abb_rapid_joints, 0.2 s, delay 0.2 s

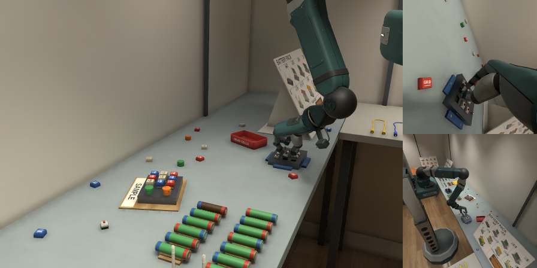R joints 31 82 129 -82 -35, 354 -187 41, 8 -45 -89, 99 -7 13, 3, tips 16 34 125, 16 58 125, 6 44 71. Torso joints 848. Base. Camera 163 833 426, 39 -87 -31, -91 -41 1
MoveAbsJ [31.3,82.1,128.9,-81.7,-34.9], vmax, fine, tool0;
g_MoveTo 2.7;
Set_thumb [16.1,33.5,124.9];
Set_index [15.7,58.3,125.5];
Set_middle [6.3,44.0,70.6];
Set_torso [848.3];
Set_base [0.0,0.0,0.0];

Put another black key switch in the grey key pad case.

MoveAbsJ [31.0,81.3,128.7,-79.3,-37.5], vmax, fine, tool0;
g_MoveTo 0.0;
Set_thumb [16.6,37.5,123.9];
Set_index [16.5,54.6,124.8];
Set_middle [6.3,43.9,70.4];
